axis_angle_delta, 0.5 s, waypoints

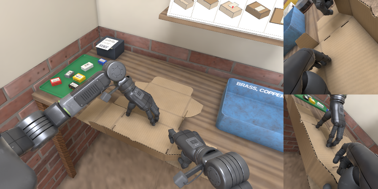R 504 -163 41, 22 21 -95, 69 66 30, 30, tips 16 16 107, 16 77 108, 6 43 74, -10 41 66, -21 39 59. L 611 1 15, 6 -2 -100, 0 100 -2, 96, tips 15 8 124, 21 -102 125, 4 -102 125, -13 -102 122, -27 -100 105. Base. Camera 124 -168 614, 69 24 -68, 37 -93 4

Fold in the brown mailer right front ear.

right position: 2.5 3.1 0.7; rotation: 0.00 -0.01 1.00 22.4; gripper: 2.9; thumb: 0.0 0.1 0.0; index: -0.1 0.0 0.0; middle: 0.0 0.0 -0.1; ring: 0.0 0.0 0.0; little: -0.1 0.0 -0.1
left position: -0.2 0.0 -1.1; rotation: 0.75 0.63 -0.19 1.2; gripper: 9.3; thumb: 0.1 -0.4 0.1; index: -0.1 0.1 0.0; middle: 0.1 -0.3 0.1; ring: 0.0 0.1 0.0; little: 0.0 -0.1 0.0
base: 0.0 0.0 0.0
